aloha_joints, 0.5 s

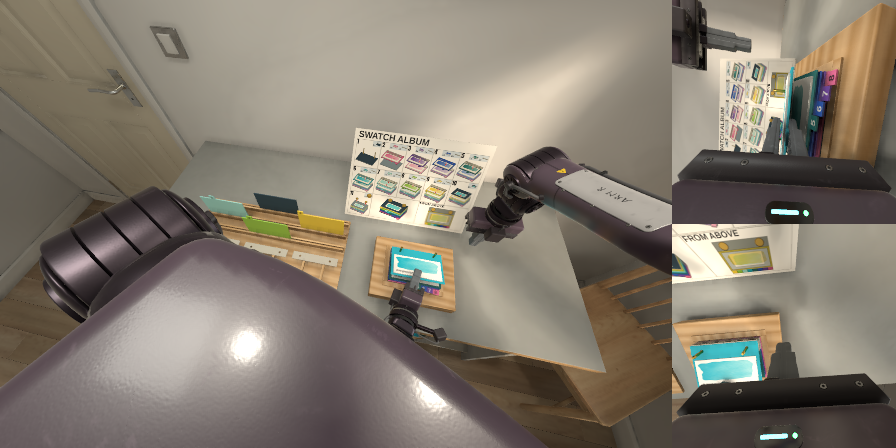R joints 92 1 -126 53 -61 22 121, 595 -59 153, 1 0 -100, 45 -89 0, 0. L joints -7 -2 -62 75 72 -2 -72, 436 15 91, 95 20 -23, -22 -11 -97, 10. Torso joints 857. Base. Head 39 58. Camera 110 43 753, 41 33 -85, 62 -78 0
[-0.115, -0.027, -1.074, 1.302, 1.257, -0.033, -1.251, 0.09, 1.601, 0.018, -2.199, 0.923, -1.058, 0.378, 2.104, 0.00, 0.857, 0.000, 0.000, 0.000, 0.674, 1.014]

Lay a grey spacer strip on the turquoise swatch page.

[-0.161, -0.050, -1.076, 1.309, 1.270, 0.011, -1.273, 0.30, 1.603, 0.021, -2.197, 0.929, -1.058, 0.376, 2.106, 0.00, 0.856, 0.000, 0.000, 0.000, 0.674, 1.014]
